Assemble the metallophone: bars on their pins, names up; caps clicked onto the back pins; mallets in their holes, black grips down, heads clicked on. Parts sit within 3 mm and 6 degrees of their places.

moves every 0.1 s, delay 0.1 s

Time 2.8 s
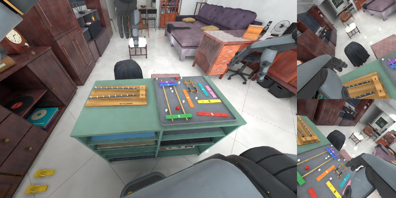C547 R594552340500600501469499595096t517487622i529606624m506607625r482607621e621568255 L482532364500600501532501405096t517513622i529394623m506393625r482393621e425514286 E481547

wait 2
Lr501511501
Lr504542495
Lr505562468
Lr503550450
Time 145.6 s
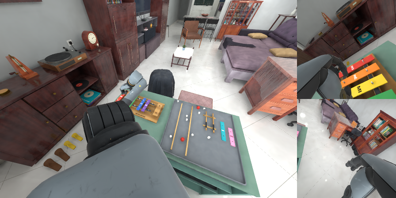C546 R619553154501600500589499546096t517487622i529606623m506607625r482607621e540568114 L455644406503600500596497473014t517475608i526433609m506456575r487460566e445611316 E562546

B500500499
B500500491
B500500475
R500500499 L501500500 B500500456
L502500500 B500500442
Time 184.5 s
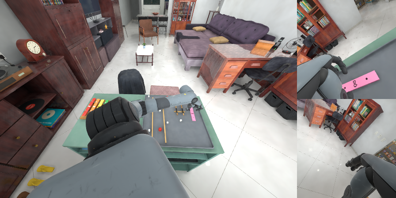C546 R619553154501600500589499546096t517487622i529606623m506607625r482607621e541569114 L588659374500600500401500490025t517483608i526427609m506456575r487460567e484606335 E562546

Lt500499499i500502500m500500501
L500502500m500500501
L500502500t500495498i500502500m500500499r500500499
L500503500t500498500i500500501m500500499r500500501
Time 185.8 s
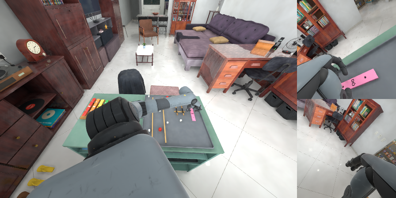C546 R619553154501600500589499546096t517487622i529606623m506607625r482607621e541569114 L588662374500600500401500490018t517478608i526430609m506456575r487460567e485606334 E562546

L505513497500501500500
L504514497
L502513498
L500510500
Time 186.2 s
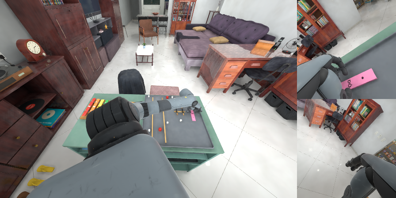C546 R619553154501600500589499546096t517487622i529606623m506607625r482607621e540569114 L590667373500600500400500491018t517478608i526430609m506456575r487460567e487607333 E562546

hold
hold
hold
L500501500t500495500i500505500
hold
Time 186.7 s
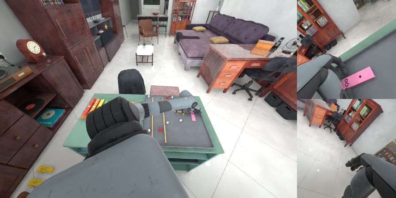C546 R619553154501600500589499546096t517487622i529606623m506607625r482607621e541569114 L590669373500600500400500491018t517478608i526430609m506456575r487460567e488607333 E562546

hold
Li500505500
Lt500498500
Lt500502500i500500501
Lt500500499i500501499m500500499r500500499
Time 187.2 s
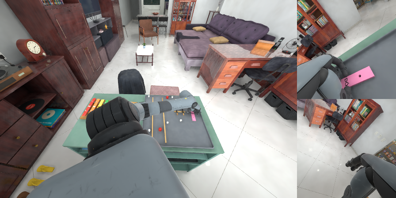C546 R619553154501600500589499546096t517487622i529606623m506607625r482607621e541569114 L590669373500600500400500491012t517475608i526436609m506456575r487460567e488607333 E562546

Lt500498499i500502499m500500497r500500497
hold
Lt500497499i499504499m500500497r500500497
Lm500500497r500500497
Lm500500497
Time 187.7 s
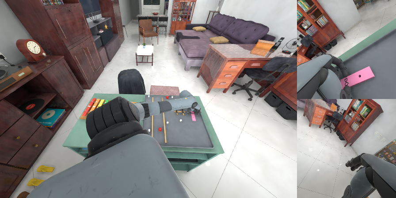C546 R619553154501600500589499546096t517487622i529606623m506607625r482607621e541569114 L590669373500600500400500491010t517473607i526436609m506456571r487460563e488607333 E562546

Lm500500497r500499498
Li500505498
L500499500
L500496500
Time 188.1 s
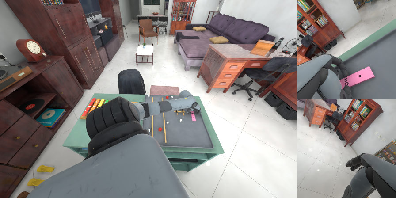C546 R619553154501600500589499546096t517487622i529606623m506607625r482607621e541569114 L590669373500600500400500491010t517473607i526436609m506456568r487459561e488607333 E562546

L500492500
L500490500t501497499i500506498m500500499r500500498
L500489500t501495499i500507498m500499498r500499498
L500489500
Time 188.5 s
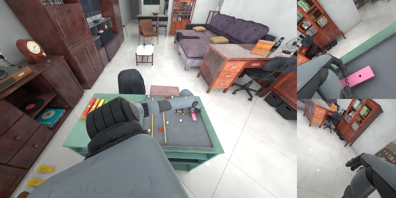C546 R619553154501600500589499546096t517487622i529606623m506607625r482607621e541569114 L590665373500600500400500491010t517473608i525437609m506456567r487458559e486607333 E562546

L500492501t501494498i500507497m500500497r500499498
hold
hold
hold
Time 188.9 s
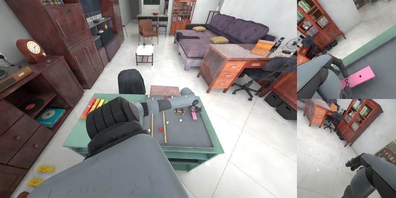C546 R619553154501600500589499546096t517487622i529606623m506607625r482607621e541569114 L590663373500600500400500491010t517473608i525437609m506456564r486457558e486607334 E562546

L499494500
L497487500500498500500
L488483500500492500500
L478484501500486500500
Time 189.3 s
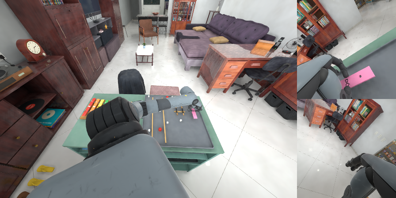C546 R619553154501600500589499546096t517487622i529606623m506607625r482607621e540569114 L588659373500600500401500485010t517473608i525437609m506456564r486457558e482607334 E562546

R499499499 L466489502500479500500
R499499500 L456494502500473501500
L451497502500470501500
L449497502500468500500
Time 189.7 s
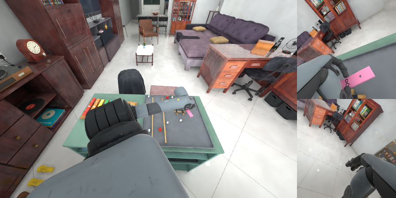C546 R619553154501600500589499546096t517487622i529606623m506607625r482607621e541568114 L573656374500600500411500455010t517473608i525437609m506456564r486457558e471610330 E562546

L449498502500468500500
R500500499 L449498502500468501500
L449498502500467501500
L449499502500467501500
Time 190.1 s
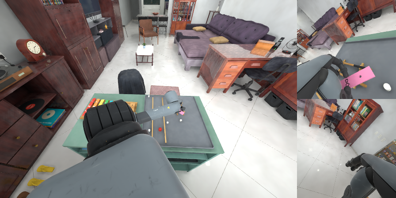C546 R619553154501600500589499546096t517487622i529606623m506607625r482607621e541568114 L551654375501600500442501419010t517473608i525437609m506456564r486457558e457616317 E562546

L449499502499468501500
L449498502499468501500e489504475
L449498502499467501500e491504477
L449499502499467501500
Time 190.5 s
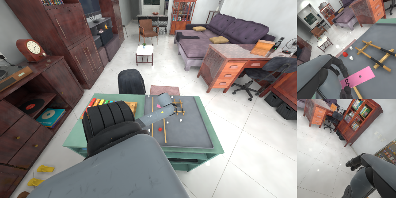C546 R619553154501600500589499546096t517487622i529606623m506607625r482607621e541569114 L525653377501600500494500400010t517473608i525437609m506456564r486457558e449619302 E562546

L448499502499468501500
L449498502499468501500
L449499501498467501500
L449499501498467501500e504503489
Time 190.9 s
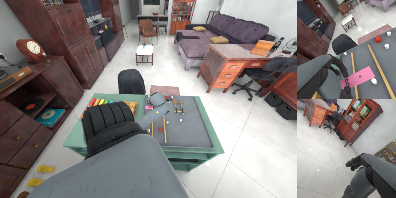C546 R619553154501600500589499546096t517487622i529606623m506607625r482607621e541569114 L503652378502600499542498409010t517473608i525437609m506456564r486457558e449621293 E562546

L449499502498468500500
L449499502498468500500
L449499502497468500500
L449498502497467500500
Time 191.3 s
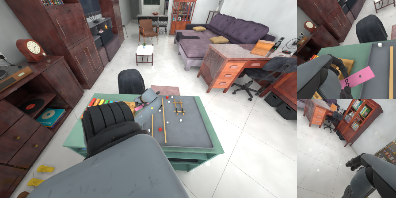C546 R619553154501600500589499546096t517487622i529606623m506607625r482607621e541569114 L483651379504600498575496435010t517473608i525437609m506456564r486457558e450622290 E562546

L449499502498467501500e507502506
L450499502498468501500e506501509
L453499502498470500500e506500512
L457500502498472500500e514502512
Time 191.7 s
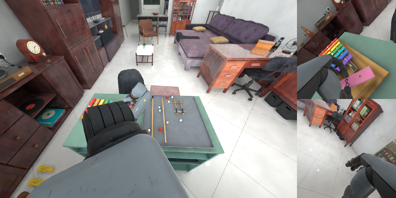C546 R619553154501600500589499546096t517487622i529606623m506607625r482607621e541569114 L461650380505600498597494478010t517473608i525437609m506456564r486457558e454623292 E562546

L465505501498478500500e515503510
L476511500499484500500
L487512500499491501500
L495511500
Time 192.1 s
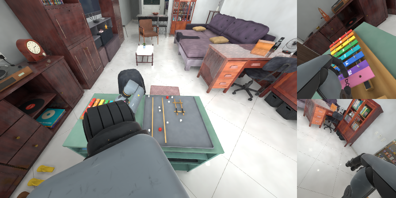C546 R619553154501600500589499546096t517487622i529606623m506607625r482607621e541569114 L447653380506600498599494509010t517473608i525437609m506456564r486457558e458624296 E562546

hold
L500502499500500500500
hold
hold
L501502499501500498500
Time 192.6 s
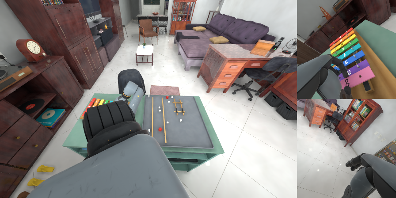C546 R619553154501600500589499546096t517487622i529606623m506607625r482607621e541569114 L446655380506600498599494510010t517473608i525437609m506456564r486457558e459624296 E562546

L502503499501500497500
L502504499501500498500
L501506499
L500508499
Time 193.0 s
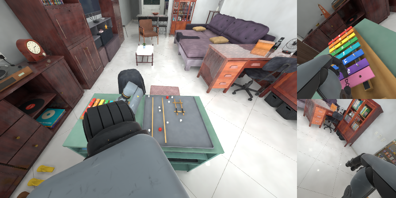C546 R619553154501600500589499546096t517487622i529606623m506607625r482607621e541569114 L447656380509600499599491509010t517473608i525437609m506456564r486457558e459624294 E562546

L500508500
L500508500
L500508500
L500505500
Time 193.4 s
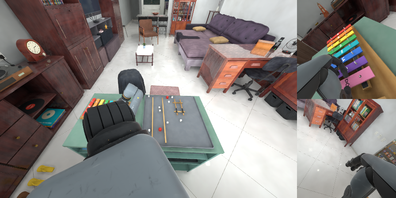C546 R619553154501600500589499546096t517487622i529606623m506607625r482607621e541569114 L447660380509600499599491509010t517473608i525437609m506456564r486457558e460624294 E562546

hold
hold
hold
Lt501496498i500503499
L500500500t500499500i500500501
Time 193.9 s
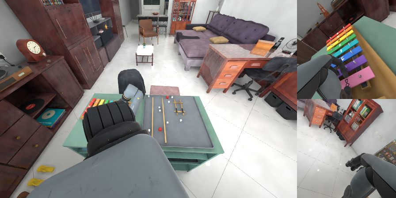C546 R619553154501600500589499546096t517487622i529606623m506607625r482607621e541569114 L447660380509600499599491509010t517473608i525438609m506456564r486457558e460624294 E562546

Lt500501500i500499500
L500500500t500502500i500498500
L500495500t500503500i500497500
L500488500t500503500i500497500
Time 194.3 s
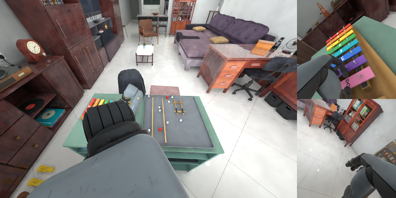C546 R619553154501600500589499546096t517487622i529606623m506607625r482607621e541569114 L447660380509600499599491509012t517475608i525436609m506456564r486457558e460624294 E562546

L500481500t500501500i500497500m500501504r500501503
L500478501m500500506r500501505
L500481501m500500506r500501505e508501506
L500487500t500499499m500500506r500501505e518503504
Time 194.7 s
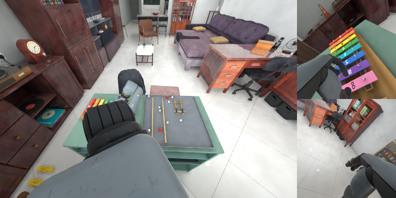C546 R619553154501600500589499546096t517487622i529606623m506607625r482607621e541569114 L447652380509600499599491509015t517476608i526433609m506456569r487458561e459624295 E562546

L501494500m500500505r500501504e515502502
L500498500r500501503
hold
hold
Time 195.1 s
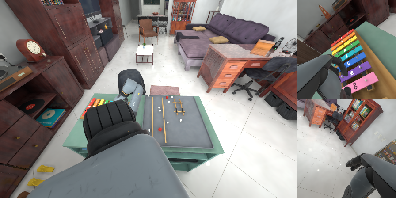C546 R619553154501600500589499546096t517487622i529606623m506607625r482607621e540569114 L447650380509600499599491509014t517475607i526433609m506456574r487460566e464625296 E562546

L500500500
hold
hold
L501500500
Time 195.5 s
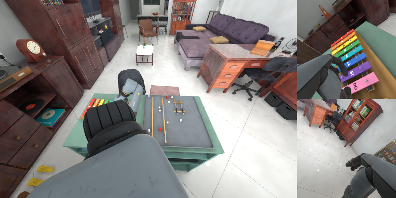C546 R619553154501600500589499546096t517487622i529606623m506607625r482607621e541569114 L447650380509600499599491509014t517475607i526433609m506456574r487460566e465625296 E562546

hold
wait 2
Lt500501501i500498501
Lt500506508i501491510
Lt500519515i502477516
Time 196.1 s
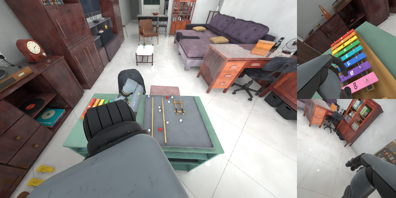C546 R619553154501600500589499546096t517487622i529606623m506607625r482607621e541569114 L447650380509600499599491509015t517476608i526431611m506456574r487460566e465625296 E562546

Lt500527514i502471512
Lt500529505i502477503
Li501486498
Lt500510498
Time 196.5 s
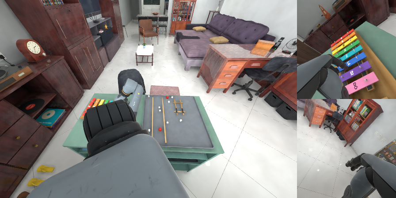C546 R619553154501600500589499546096t517487622i529606623m506607625r482607621e541569114 L447650380509600499599491509065t517509623i529398624m506456574r487460566e465625296 E562546

hold
hold
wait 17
L501493500500501500500t500491502i499507502e509501502
L505487501500503499500t500486502i499512502e517502504
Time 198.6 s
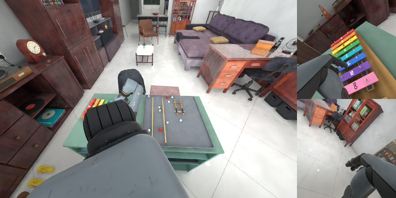C546 R619553154501600500589499546096t517487622i529606623m506607625r482607621e541569114 L447649380509600499599491509070t517512622i529395624m506456574r487460566e465625296 E562546

L516485504500510499500t500483501i499515501e513501502
L527486506500517500500t500488500i499510499
L537489508500525501500t500489500i499509499
L545491510500530500500t500488500i499511500
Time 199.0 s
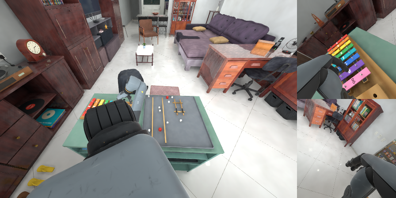C546 R619553154501600500589499546096t517487622i529606623m506607625r482607621e541569114 L458643382509600497598491484041t517492624i527413625m506456574r487460566e470626296 E562546

L549491511500533499500t500485500i499513500
L551490512500534499500i499512500e496499503
L551490512500534499500t500493500i499512500
L551490512500534499500t500494500i499511500
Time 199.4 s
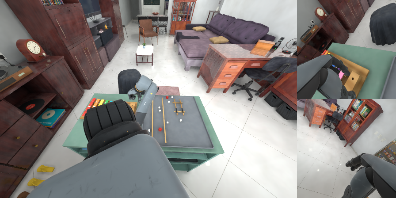C546 R619553154501600500589499546096t517487622i529606623m506607625r482607621e540569114 L480638387506600492578491438019t517478624i526428625m506456574r487460566e469625298 E562546

L551491512500534499500t500494500i500505500
L552490512500534499500t500497500i500503500
L552490512501534499500t500500499i500502500e500496517
L551490512501534498500t500497499i499506499m500500499r500500499e500495519
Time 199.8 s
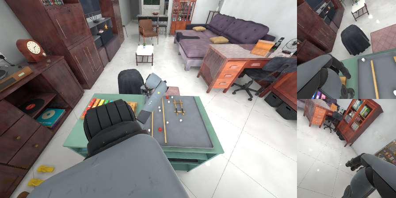C546 R619553154501600500589499546096t517487622i529606623m506607625r482607621e540569114 L503634392501600491537491408012t517474623i525435625m506456574r487460566e470624304 E562546

L551490512501534498500t500499500i500501500m500500501r500500501
L551490512501534498500t500498500i500502499m500500501r500500501
L551490512501534497500i500498500
L551490511501534497500
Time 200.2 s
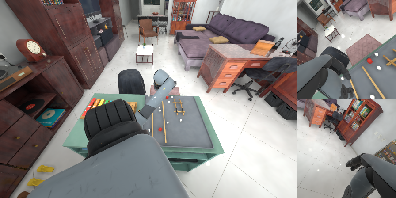C546 R619553154501600500589499546096t517487622i529606623m506607625r482607621e541569114 L525630396498600492486492401008t517472623i525438624m506456575r487460567e473621314 E562546

L551490511502534497500
L551490512502534497500
L550490512501534497500
L551490512501534497500
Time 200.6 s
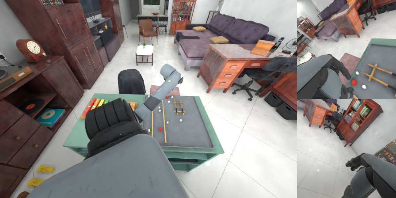C546 R619553154501600500589499546096t517487622i529606623m506607625r482607621e541569114 L548626401496600495439494421009t517472623i525436624m506456575r487460567e480614325 E562546

L551490512501534496500
L551489512501534496500
L548489511501533497500
L546490510501531497500
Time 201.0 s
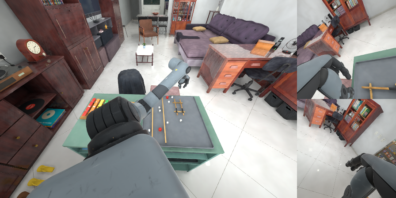C546 R619553154501600500589499546096t517487622i529606623m506607625r482607621e541569114 L570622406498600498408497462009t517472623i525436624m506456575r487460567e492602337 E562546

L539492509501526497500
L532493507501520498500
L522494505501514499500
R500500500 L513496504501509499500
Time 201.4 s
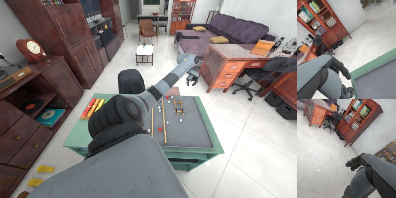C546 R619553154501600500589499546096t517487622i529606623m506607625r482607621e540569114 L583619409499600500400499491009t517472623i525436624m506456575r487460567e503591342 E562546

L505498502500504499500
L501499501500501499500
hold
hold
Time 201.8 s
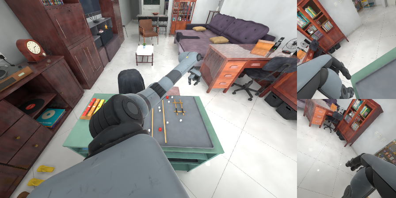C546 R619553154501600500589499546096t517487622i529606623m506607625r482607621e541569114 L585618409500600500400500497009t517472623i525436624m506456575r487460567e507586344 E562546

hold
hold
B500500506
B500500520
B500500538
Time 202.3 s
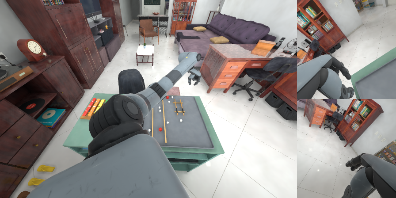C546 R619553154501600500589499546096t517487622i529606623m506607625r482607621e541569115 L585618410500600500400500497009t517472623i525436624m506456575r487460567e507586344 E562546

L498500502 B500500550
R499499503 B500500550
B500500538
B500500518
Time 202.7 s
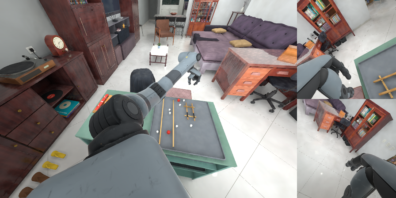C546 R619553154501600500589499546096t517487622i529606623m506607625r482607621e539568113 L585619410500600500400500496009t517472623i525436624m506456575r487460567e509586343 E562546

R500501496 L502499497
L503498496
hold
hold
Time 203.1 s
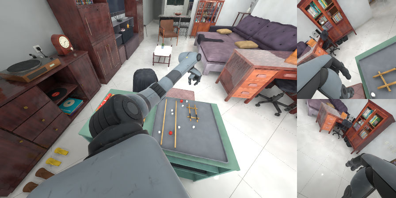C546 R619553154501600500589499546096t517487622i529606623m506607625r482607621e540569115 L585618409500600500400500497009t517472623i525436624m506456575r487460567e507586344 E562546

hold
L499501501
hold
hold
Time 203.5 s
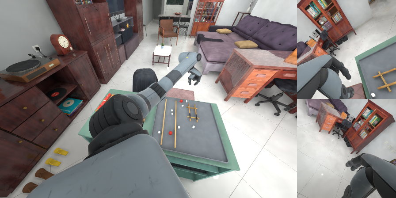C546 R619553154501600500589499546096t517487622i529606623m506607625r482607621e541569114 L585618409500600500400500497009t517472623i525436624m506456575r487460567e507586343 E562546

hold
hold
R500503501e500503500 L500503501e500503500
R500509500e500510500 L500510500e500510500
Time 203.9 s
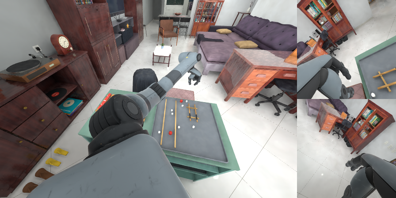C546 R619553154501600500589499546096t517487622i529606623m506607625r482607621e541569114 L585618409500600500400500497009t517472623i525436624m506456575r487460567e507586343 E562546

R500517500e500517500 L500517499e500517500
R500523500e498522500 L500523500e500521499
R500526500e497524500 L500526500e500522499
R500523500e499522500 L500523500e500521500
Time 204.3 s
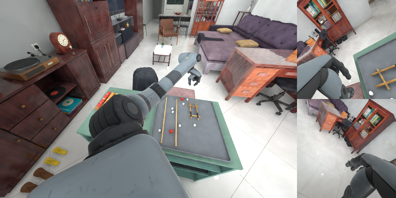C546 R619554154501600500589499546096t517487622i529606623m506607625r482607621e540568114 L585620409500600500400500497009t517472623i525436624m506456575r487460567e507585343 E562546

R500521500e500521500 L500521500e500520500
R500519500e500520500 L500519500e500520500
R499519499e500520500 L501519499e500520500
R499519499e500520500 L501518500e500520500
